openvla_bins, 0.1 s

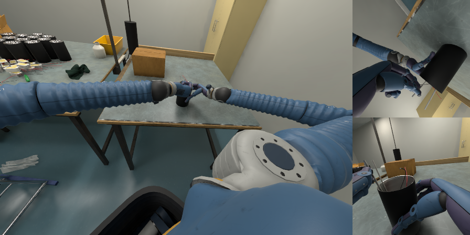R 65 -149 778, -88 30 36, -3 -81 58, 92, tips 15 -15 141, 23 94 142, 6 90 142, -11 85 137. L 45 -191 659, 18 -63 76, -91 -41 -12, 0, tips 15 -32 144, 24 -46 142, 7 -45 142, -9 -33 66. Camera 504, 12 -70 -70

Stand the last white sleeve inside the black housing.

128 128 128 128 128 128 169 128 128 128 128 128 128 128 128 128 128 128 128 128 128 128 128 128 128 13 128 131 128 128 123 128 128 122 128 128 129 130
